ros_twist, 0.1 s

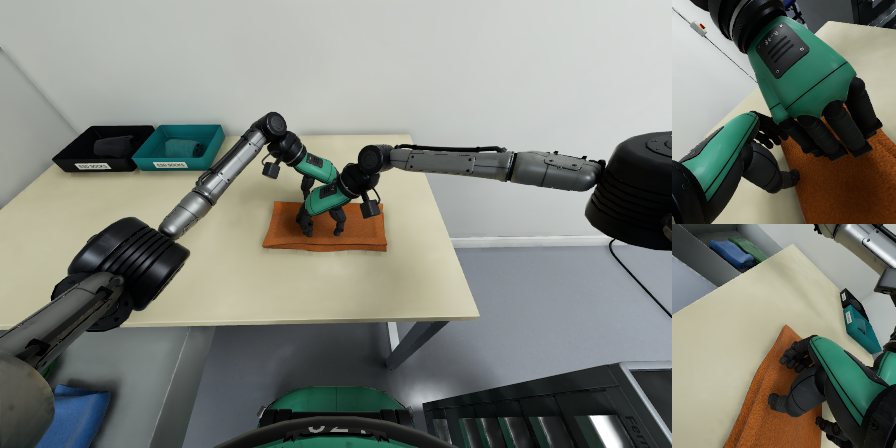R 483 32 839, -1 1 -100, 1 100 1, 49, tips 15 15 124, 21 79 126, 4 79 126, -12 79 121, -27 82 109. L 584 35 839, 1 -1 -100, 1 100 -1, 49, tips 15 -15 124, 21 -79 125, 4 -78 125, -12 -79 122, -28 -81 109. Base. Head 0 44. Camera 133 0 1297, 63 0 -78, 0 -100 0

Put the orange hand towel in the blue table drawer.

right_twist: {linear: {x: 0.002, y: 0.003, z: -0.034}, angular: {x: 0.00, y: 0.00, z: 0.00}}
right_gripper: {position: 0.049}
right_thumb: {thumb_x: 0.000, thumb_y: 0.000, thumb_z: 0.000}
right_index: {index_x: 0.000, index_y: 0.000, index_z: 0.000}
right_middle: {middle_x: 0.000, middle_y: 0.000, middle_z: 0.000}
right_ring: {ring_x: 0.000, ring_y: 0.000, ring_z: 0.000}
right_little: {little_x: 0.000, little_y: 0.000, little_z: 0.000}
left_twist: {linear: {x: 0.002, y: 0.006, z: -0.035}, angular: {x: 0.00, y: 0.00, z: 0.00}}
left_gripper: {position: 0.049}
left_thumb: {thumb_x: 0.000, thumb_y: 0.000, thumb_z: 0.000}
left_index: {index_x: 0.000, index_y: 0.000, index_z: 0.000}
left_middle: {middle_x: 0.000, middle_y: 0.000, middle_z: 0.000}
left_ring: {ring_x: 0.000, ring_y: 0.000, ring_z: 0.000}
left_little: {little_x: 0.000, little_y: 0.000, little_z: 0.000}
cmd_vel: {linear: {x: 0.000, y: 0.000}, angular: {z: 0.00}}
head: {pan: 0.00, tilt: 0.00}
